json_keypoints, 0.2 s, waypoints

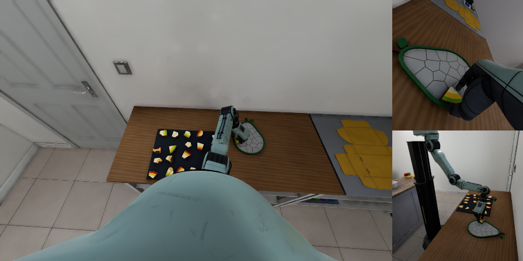R 633 -236 886, 2 8 -100, -32 -94 -8, 23, tips 19 28 149, 20 86 150, 8 54 77, -14 51 68. Base. Camera 101 5 1762, 55 4 -83, 7 -100 0
{"arm": {"points": [629.8, -245.7, 1005.2, 639.4, -216.0, 887.3, 625.8, -256.4, 883.8], "thumb": [19.3, 27.9, 148.6], "index": [20.0, 85.9, 149.9], "middle": [8.0, 53.6, 76.7], "ring": [-13.6, 51.1, 68.2]}, "base": [0.0, 0.0, 0.000]}

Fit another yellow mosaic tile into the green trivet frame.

{"arm": {"points": [628.7, -242.9, 1020.0, 640.1, -206.9, 902.7, 622.8, -259.8, 898.1], "thumb": [19.3, 17.9, 148.6], "index": [19.0, 94.9, 149.9], "middle": [8.0, 52.9, 82.8], "ring": [-13.6, 48.1, 76.2]}, "base": [-0.1, 0.0, 0.000]}
